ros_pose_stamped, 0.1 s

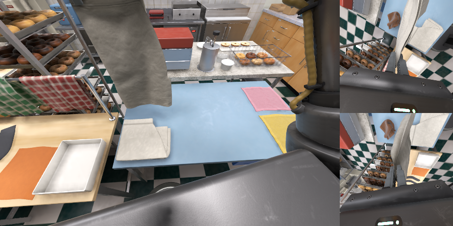R 606 -40 1460, 25 29 -92, -96 -4 -28, 6. L 600 116 1452, 28 -4 -96, -96 -5 -28, 7. Base. Head -14 52. Camera 123 -19 1497, 60 -15 -78, -25 -97 0
right_pose: {position: {x: 0.6058, y: -0.0399, z: 1.4595}, orientation: {x: -0.722, y: 0.664, z: 0.004, w: 0.195}}
right_gripper: {position: 0.0060}
left_pose: {position: {x: 0.5999, y: 0.1156, z: 1.4523}, orientation: {x: -0.713, y: 0.686, z: -0.117, w: 0.082}}
left_gripper: {position: 0.0067}
base: {forward: 0.0000, left: 0.0000, turn_left: 0.000}
head: {pan: -0.250, tilt: 0.902}

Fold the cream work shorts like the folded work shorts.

right_pose: {position: {x: 0.6063, y: -0.0399, z: 1.4597}, orientation: {x: -0.722, y: 0.664, z: 0.004, w: 0.195}}
left_pose: {position: {x: 0.6005, y: 0.1158, z: 1.4521}, orientation: {x: -0.713, y: 0.686, z: -0.117, w: 0.082}}
left_gripper: {position: 0.0074}
base: {forward: 0.0000, left: 0.0000, turn_left: -0.001}
